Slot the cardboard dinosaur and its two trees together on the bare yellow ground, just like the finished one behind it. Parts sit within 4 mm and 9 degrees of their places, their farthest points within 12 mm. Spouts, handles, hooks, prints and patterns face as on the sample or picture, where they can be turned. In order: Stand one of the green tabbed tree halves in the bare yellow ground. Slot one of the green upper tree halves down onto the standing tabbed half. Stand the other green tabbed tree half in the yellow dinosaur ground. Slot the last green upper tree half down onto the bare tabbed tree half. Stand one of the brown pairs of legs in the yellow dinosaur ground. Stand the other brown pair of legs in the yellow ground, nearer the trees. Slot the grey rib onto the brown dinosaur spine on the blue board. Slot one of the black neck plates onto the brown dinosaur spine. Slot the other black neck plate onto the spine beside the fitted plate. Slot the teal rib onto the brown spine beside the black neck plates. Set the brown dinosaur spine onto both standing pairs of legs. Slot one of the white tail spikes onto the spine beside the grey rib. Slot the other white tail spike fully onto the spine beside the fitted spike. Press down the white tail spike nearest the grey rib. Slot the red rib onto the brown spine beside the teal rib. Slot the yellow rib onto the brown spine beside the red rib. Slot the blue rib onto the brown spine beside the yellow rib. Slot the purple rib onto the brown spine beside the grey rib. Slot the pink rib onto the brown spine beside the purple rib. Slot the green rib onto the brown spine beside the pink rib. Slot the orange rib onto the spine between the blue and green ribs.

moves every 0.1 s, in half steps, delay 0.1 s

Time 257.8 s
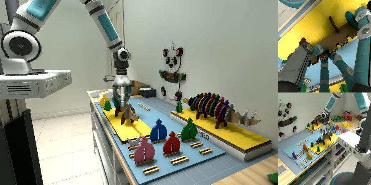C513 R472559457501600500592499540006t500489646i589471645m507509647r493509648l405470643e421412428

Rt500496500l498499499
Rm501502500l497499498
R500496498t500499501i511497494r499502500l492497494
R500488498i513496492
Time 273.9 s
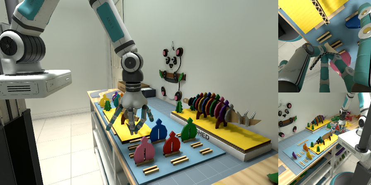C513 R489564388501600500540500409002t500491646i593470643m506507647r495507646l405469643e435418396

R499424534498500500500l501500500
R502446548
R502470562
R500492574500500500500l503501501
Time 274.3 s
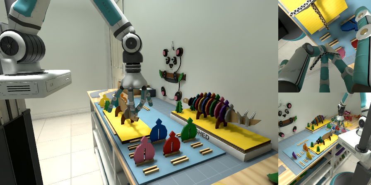C513 R490550397501600499540499409002t500491646i590471645m506507647r495507646l407469643e423410401

R500508574
R500516560l503501501
R499520538
R499520516500500500500
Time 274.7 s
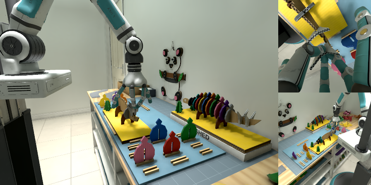C513 R490552412501600499540498409002t500491646i589471645m506507647r495507646l410471644e424411408

R498514504
hold
hold
hold
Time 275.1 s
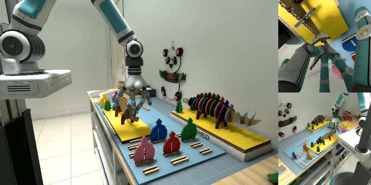C513 R490554413501600499540498409002t500491646i589471645m506507647r495507646l411471645e426412409

R500500496500498498500
R500502494502496496500
R500502494
R500502496
R500502498
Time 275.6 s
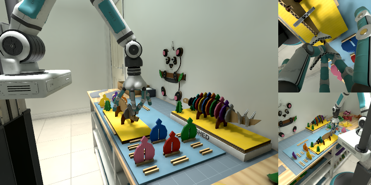C513 R491555413502600499542498409002t500491646i589471645m506507647r495507646l411471645e426412408

R498502498
R498502498
R498504498
R498506498
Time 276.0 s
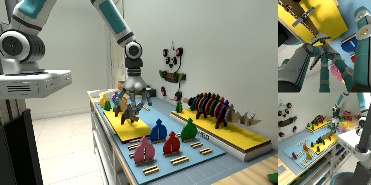C513 R491556413503600499542498409002t500491646i589471645m506507647r495507646l411471645e427412408

R498508498
R500508498t501521485m487485487r513481484
R500506496
R498504496
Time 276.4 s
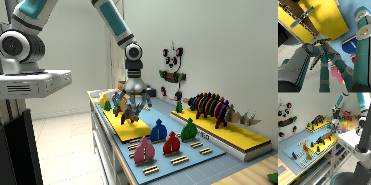C513 R491558413502600499542498409002t500491646i589471645m506507647r495507646l411471645e428413409

R498502498
hold
hold
Rt500511494m493492494r507490493
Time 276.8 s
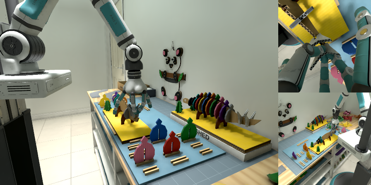C513 R491558413502600499542498409003t500491646i589471645m506507647r494507647l411471645e429414408

R498498498t500501500m500499500r500499500
Rt500499500m500501500r500501500
Rm500500499r500500499
Rt500500499m500500499r500500499
Rt500499499m500501499r499500499
Rt500497499m501502499r498502499
Rr499502500
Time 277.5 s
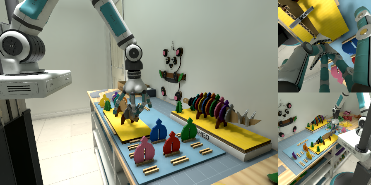C513 R491558413502600499542498409007t500488646i589471645m508509647r493509647l411471645e429413408

hold
Rt500499501i511496493m501502501r499502501l489497494
R500496498i513496492r499502500l487496492
R500488498i515495490l483495490
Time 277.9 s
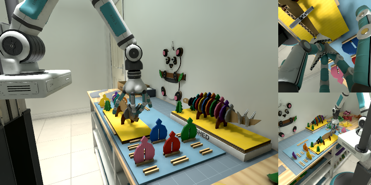C513 R491558413502600499542498409012t500486646i594470643m509511646r492511647l406469642e429413408

R498478498i514495490m500501500l486496490
R496464498i511496492l490497492
R498450498i507498494
R498452506500496500500i503499497
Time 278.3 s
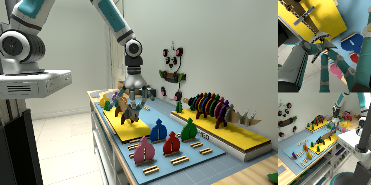C513 R491552413503600499542498409013t500485646i611464631m509512647r491512646l392465633e425411408

R497462518500492500500
R495476536500486502500
R492486552500480502500
R490494564502474502500
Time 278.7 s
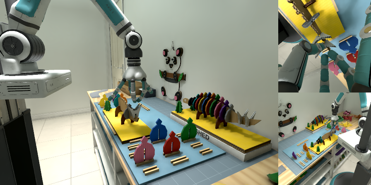C513 R490545418502600499549498413014t500485646i610464632m509512647r491512646l392465633e420409409

R490496566502472502500
R490500560502478502500
R492504550502484502500
R495508530500490502500
